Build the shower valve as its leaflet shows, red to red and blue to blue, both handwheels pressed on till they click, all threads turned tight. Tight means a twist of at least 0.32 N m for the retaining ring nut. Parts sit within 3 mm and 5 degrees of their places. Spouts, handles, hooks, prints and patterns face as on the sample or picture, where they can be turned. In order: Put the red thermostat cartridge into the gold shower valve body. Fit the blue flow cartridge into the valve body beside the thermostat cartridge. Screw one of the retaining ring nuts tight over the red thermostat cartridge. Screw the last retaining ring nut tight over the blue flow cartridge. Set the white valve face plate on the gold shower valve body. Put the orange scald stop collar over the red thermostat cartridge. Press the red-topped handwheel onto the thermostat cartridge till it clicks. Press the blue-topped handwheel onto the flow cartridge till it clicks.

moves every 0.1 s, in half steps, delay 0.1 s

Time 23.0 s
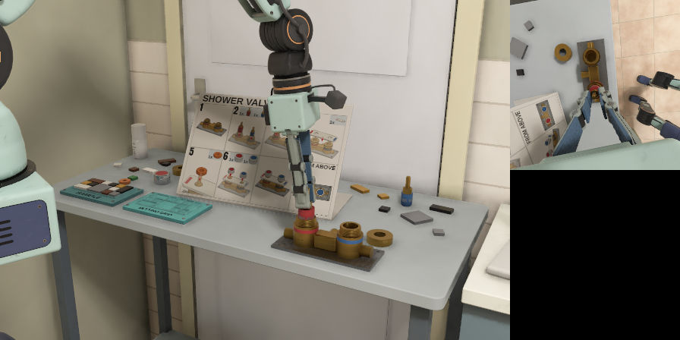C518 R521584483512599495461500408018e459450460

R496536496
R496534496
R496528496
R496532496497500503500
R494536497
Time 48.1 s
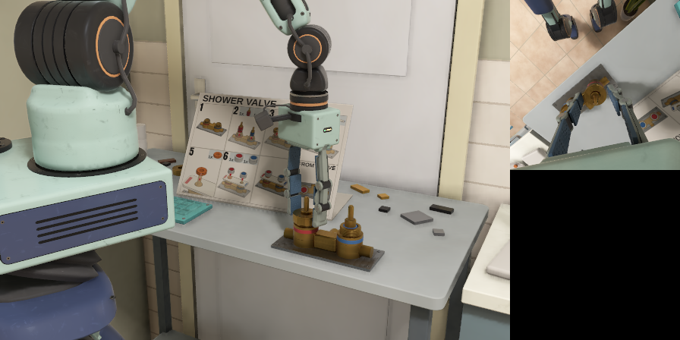C518 R522589483500600500427500569056e472446485

R500500500500390500500
R500500500500392500500
R500500500500392500500
R500500500500392500500
R500500500500392500500
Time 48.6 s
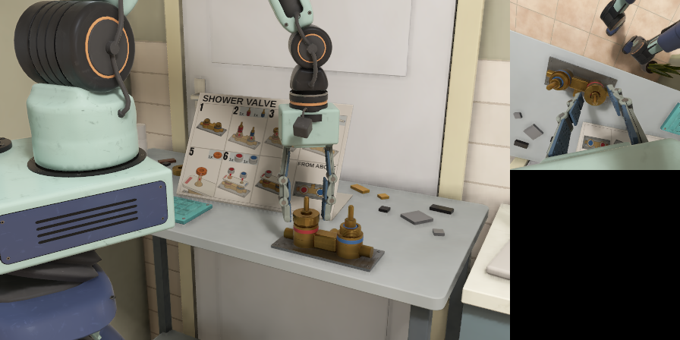C518 R522589483500600500403500474056e478443476

R500500500500392500500
R500500500500392500500
R500500500499392501500
R500500500499392501500
R500500500501392501500
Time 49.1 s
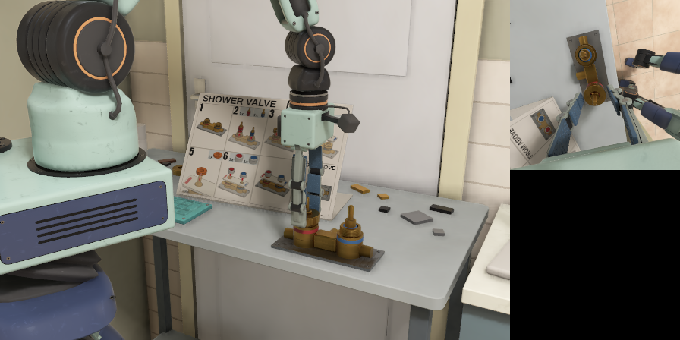C518 R522589483500600499471499404056e484441468

R500498500501392501500
R500498500500394500500
R499500501500392500500
R499502499500394500500
R500500497500392500500
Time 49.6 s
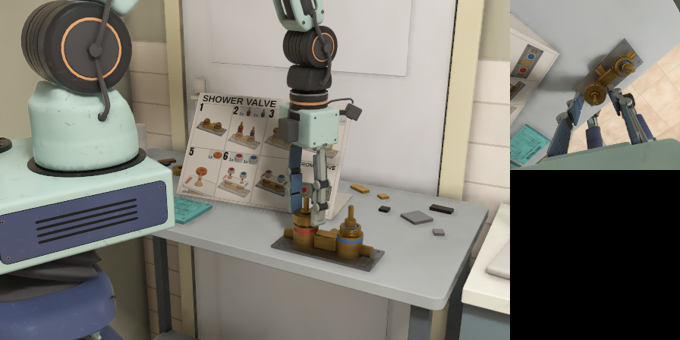C518 R522589483500600499566500425056e490440460

R500500500500392500500
R500500500500392500500
R500500500500394500500
R500500500500394500500
R500500500500394500500
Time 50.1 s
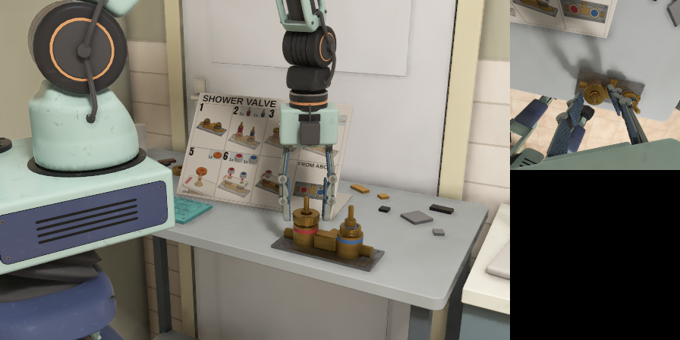C518 R522589483500600499599500517056e495441452

R500500500500392500500
R499500499500390500500
R499502499500392500500
R499502501500394500500
R499500501499394501500
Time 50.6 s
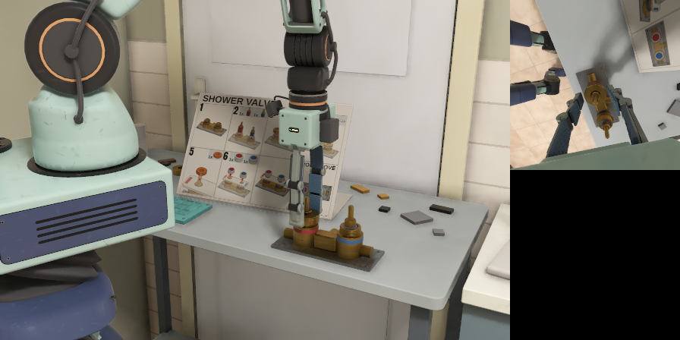C518 R521589483500600499538501593056e501443444

R500500500500390500500
R501500499500392500500
R500500500500394500500
R499500501501394501500
R500500500501392501500
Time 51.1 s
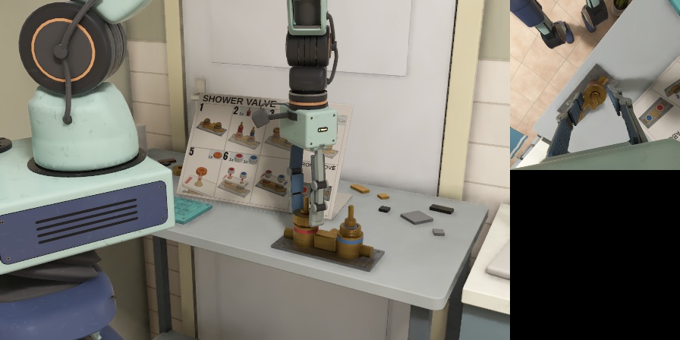C518 R521589483500600499440500580056e507448434

R501500499500392500500
R500500500500400500500
R499500501500438500500
R500500500500478500500
hold
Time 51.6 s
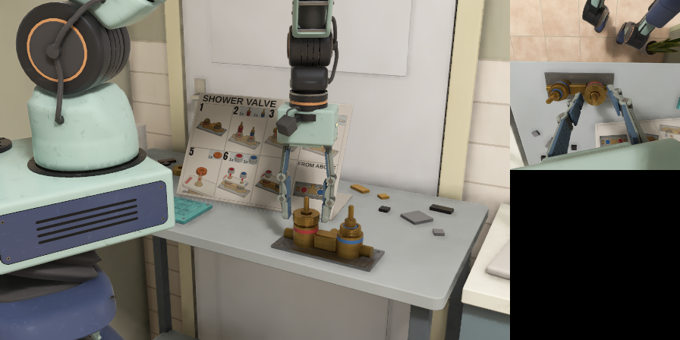C518 R521589483500600499403500524056e511452427

R500502500500500500483
hold
hold
hold
hold
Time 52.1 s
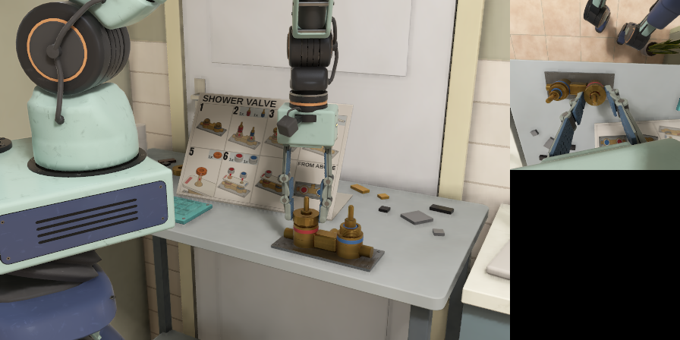C518 R522589483500600499403500524046e512452428

hold
R499500501500502500504
hold
hold
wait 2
R499500501500544500500
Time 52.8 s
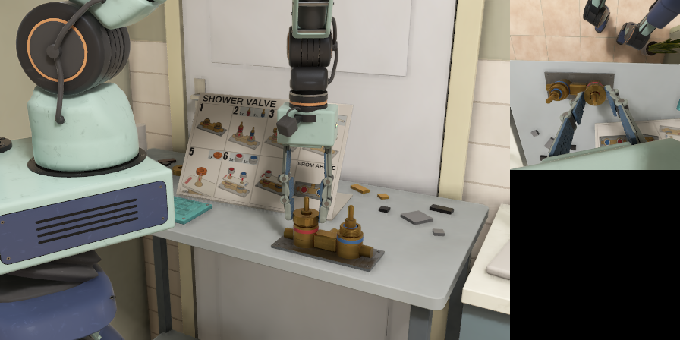C518 R522589483500600499403500525046e512452428

R499500501500590500500
R500500500500606500500
R500500500500608500500
R500500500500608500500
R500500500500610500500
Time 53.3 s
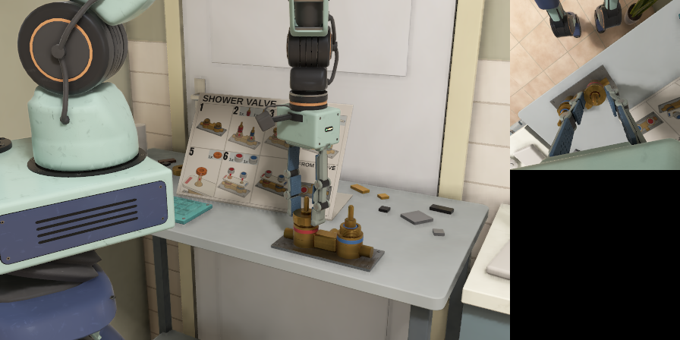C518 R522589483500600499453500588046e506446436

R500500500500608500500
R500500500500608500500
R500500500500608500500
R500500500500610500500
R499500499500608500500
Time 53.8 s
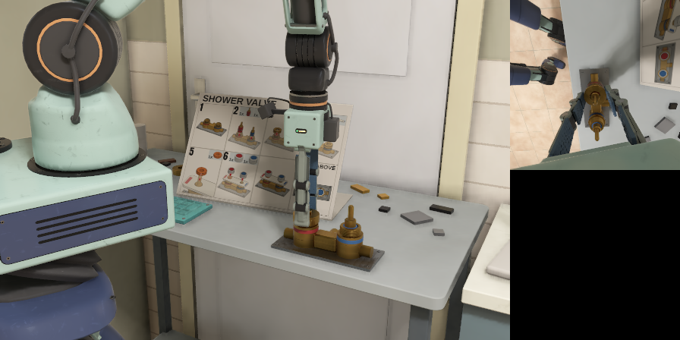C518 R522589483499600500551500586046e500443446

R500500497500606500500
R500500497497606500500
R500500497497608500500
R499500499499608501500
R499500499500608500500
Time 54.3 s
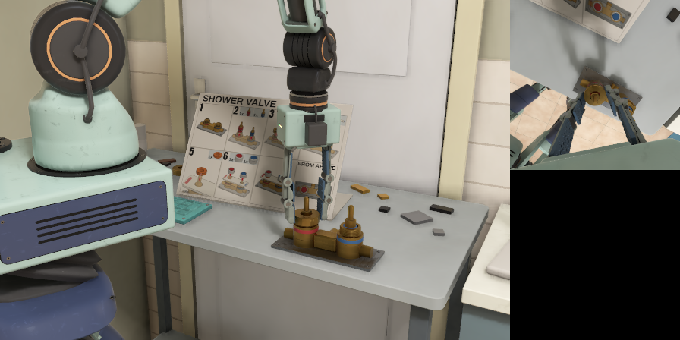C518 R522589483500600500600500502046e494441454

R499500499499608501500
R499500499499608501500
R499500499499608501500
R499498499500608500500
R499498499500608500500
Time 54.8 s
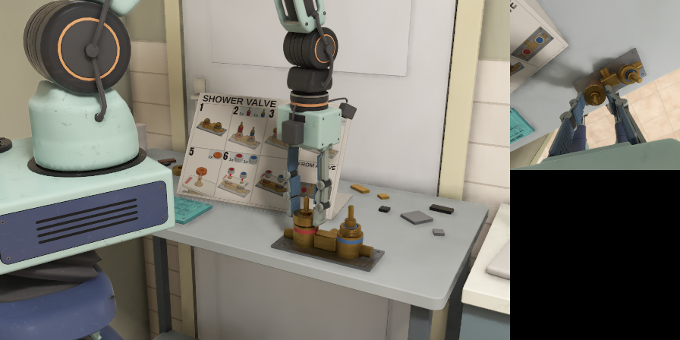C518 R522590483499600500554500416046e489440462

R499498499499608501500
R499498499499608501500
R499500499500608500500
R499500499500608500500
R499500499500608500500
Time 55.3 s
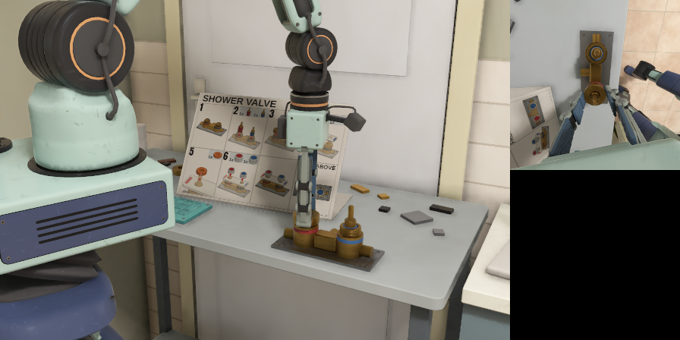C518 R522590483499600500457500410045e484441469

R499498499500608500500
R500498500497608500500
R500498500497606500500
R501498499500606500500
R501498499500606500500
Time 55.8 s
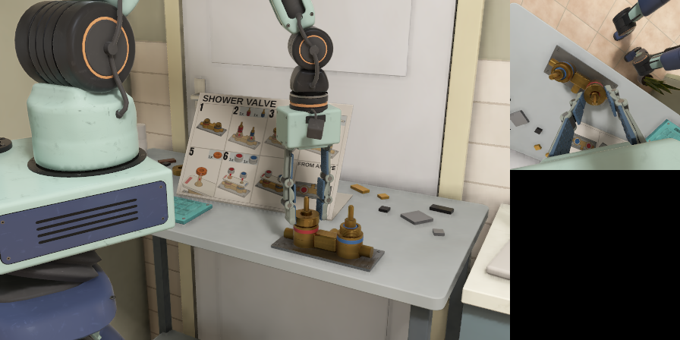C518 R522589483500600500401500489045e477443478

R501498499499606501500
R501498499499608501500
R501498499500608500500
R501498499500608500500
R501498499500608500500
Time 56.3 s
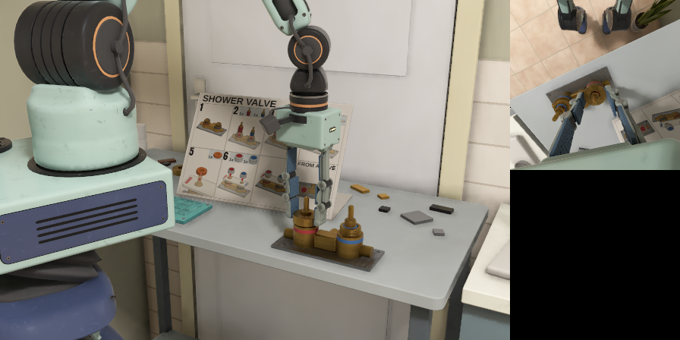C518 R522589483500600500439500579045e471448487

R500498500499608501500
R500498500499602501510
R500498500500562500500
R500498500499522499500
hold
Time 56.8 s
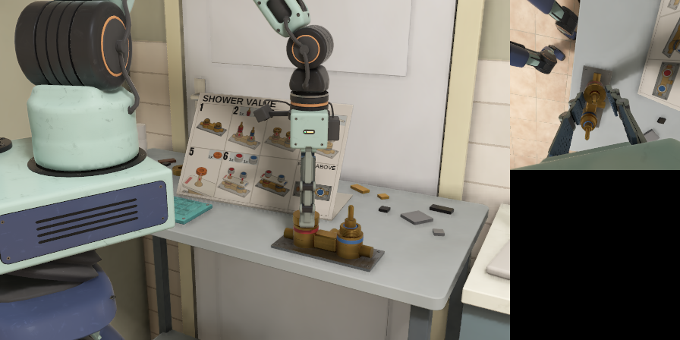C518 R522589483500600500513499599056e466452493

hold
hold
R500500500500454500500
R500500500500410500500
R501500499500392500500
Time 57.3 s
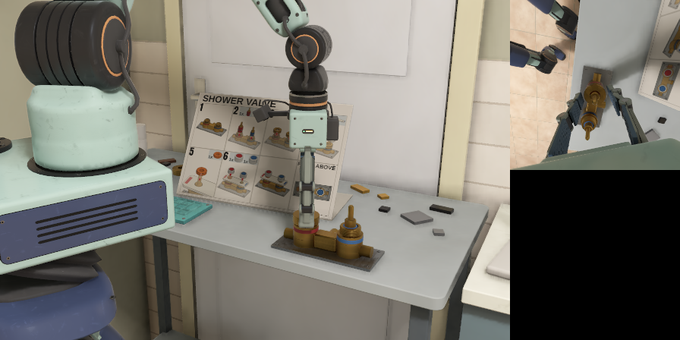C518 R522589483501600500490500600056e468450491

R500500500500390500500
R500500500500392500500
R500500500500392500500
R500500500500392500500
R500500500500392500500
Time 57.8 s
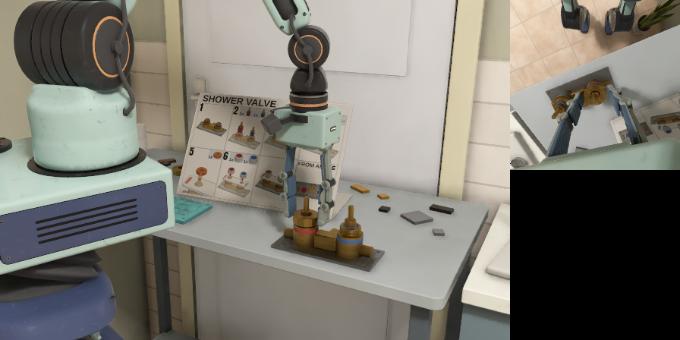C518 R522589483500600500410500544055e475445481

R500500500500392500500
R500498500500392500500
R500498500500394500500
R499500499500392500500
R500500500500390500500
